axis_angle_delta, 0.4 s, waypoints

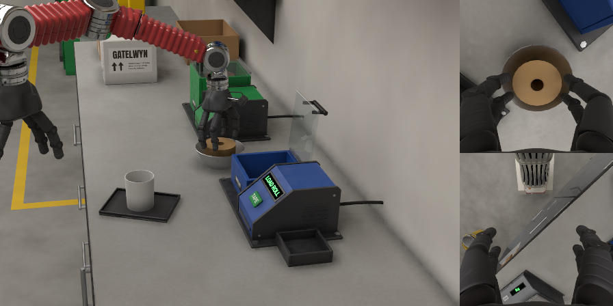R 399 9 318, 0 0 -100, 0 100 0, 126, tips 18 -74 147, 18 74 147, -18 74 147, -18 -74 147. L 310 787 75, 7 0 -100, 0 -100 0, 86, tips 19 52 147, 18 -50 147, -18 -48 147, -18 52 147. Camera 1239 -686 808, -47 78 -41, 85 53 2

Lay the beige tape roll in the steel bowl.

right position: 0.0 0.0 0.0
left position: -1.2 -2.3 7.3; gripper: 8.7; thumb: 0.0 0.0 0.0; index: 0.0 -0.2 0.0; middle: 0.0 -0.3 0.0; ring: 0.0 0.0 -0.1
